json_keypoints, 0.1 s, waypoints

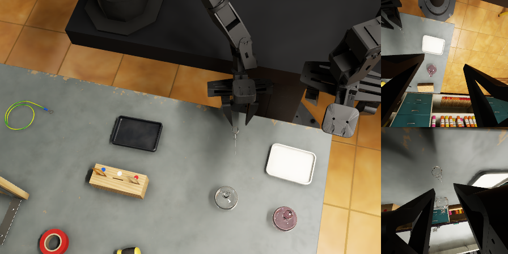R 319 -94 57, 58 16 -80, -28 96 -2, 32. L 347 85 268, -1 7 -100, 8 99 6, 66. Camera 741 -55 966, -38 -15 -91, -25 97 -6
{"right": {"points": [249.8, -113.1, 153.1, 326.6, -119.1, 57.5, 311.9, -69.2, 56.6]}, "left": {"points": [347.9, 77.3, 387.2, 350.6, 128.0, 270.3, 343.3, 42.5, 264.7]}}

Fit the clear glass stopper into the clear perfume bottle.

{"right": {"points": [252.2, -116.6, 136.9, 327.4, -125.8, 40.2, 315.0, -75.2, 39.8]}, "left": {"points": [347.8, 77.3, 387.1, 350.3, 127.7, 270.0, 342.9, 42.2, 264.6]}}
